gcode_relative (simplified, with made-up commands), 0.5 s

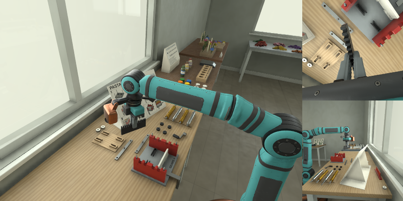R 677 21 208, 0 -1 -100, -84 53 -1, 7. Base. Camera 358 576 740, 34 -78 -53, -90 -43 6

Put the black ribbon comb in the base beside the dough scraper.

G91 G1 X-74.4 Y-5.4 Z-32.7 A0.3 B-0.1 C25.2 S0.0
